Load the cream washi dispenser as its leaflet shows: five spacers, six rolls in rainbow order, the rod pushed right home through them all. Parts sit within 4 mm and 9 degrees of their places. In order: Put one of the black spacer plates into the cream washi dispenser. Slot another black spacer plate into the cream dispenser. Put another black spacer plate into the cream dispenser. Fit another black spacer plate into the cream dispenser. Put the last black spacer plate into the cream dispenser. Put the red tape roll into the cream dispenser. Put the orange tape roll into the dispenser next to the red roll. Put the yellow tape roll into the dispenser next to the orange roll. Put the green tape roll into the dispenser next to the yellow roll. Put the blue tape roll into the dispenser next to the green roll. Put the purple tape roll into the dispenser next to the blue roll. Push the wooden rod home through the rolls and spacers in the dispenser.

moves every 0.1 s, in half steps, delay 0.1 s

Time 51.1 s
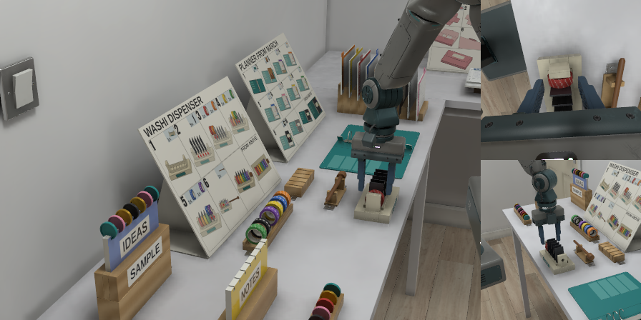C523 R574664605500600499406500534056e605538558

R440456508
R415478509
R401496510
R394502510e433548487
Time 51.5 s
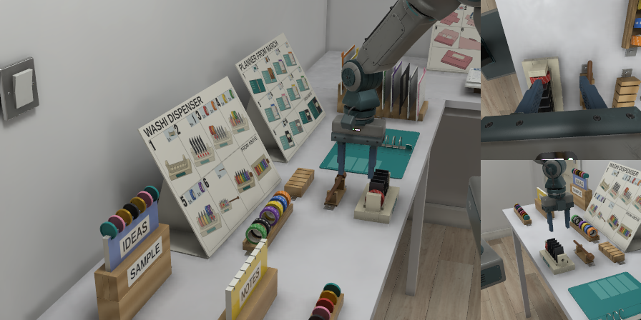C523 R558659606501600499406501534056e600542555

R396500511e436548492
R397500509e440548499
R398502511e443548504
R401506510
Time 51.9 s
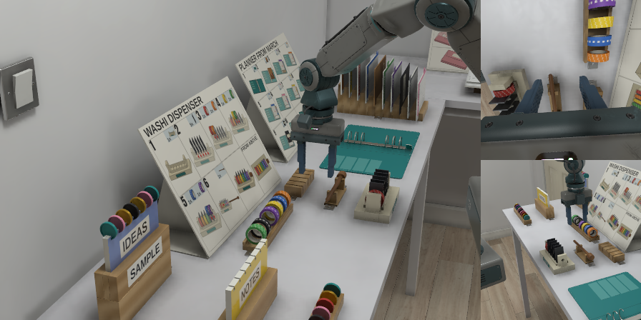C523 R536659608501600499406501534056e586553554

R415520509500502502500
R441538506
R468544504
R485536500
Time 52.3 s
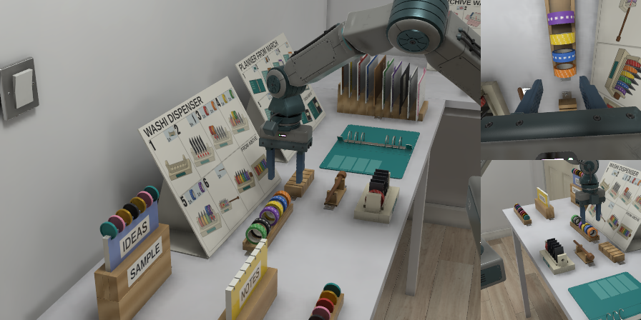C523 R523666609501600499406501535056e577562557

R496522501
hold
hold
hold
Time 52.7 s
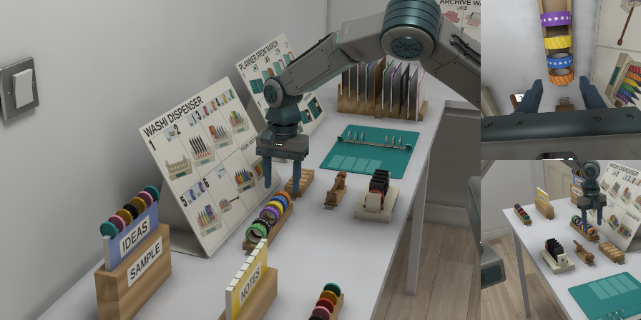C523 R522668610500600499406501535056e576564557

R500500500
R500502500
R500510500502500500500
R500518500
R500530500
